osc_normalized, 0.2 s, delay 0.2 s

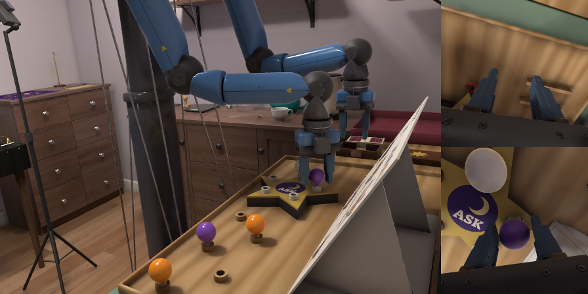R 494 -51 67, 0 0 -100, 75 67 0, 49. L 516 165 128, 0 -1 -100, 99 15 0, 48. Base. Camera 821 -860 417, -58 76 -29, 81 59 -7

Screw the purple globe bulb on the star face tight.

[-0.001, 0.001, -0.004, 0.001, -0.001, 0.086, 0.05, 0.000, 0.000, 0.000, 0.000, 0.000, 0.000, -0.02, 0.000, 0.000, 0.000]
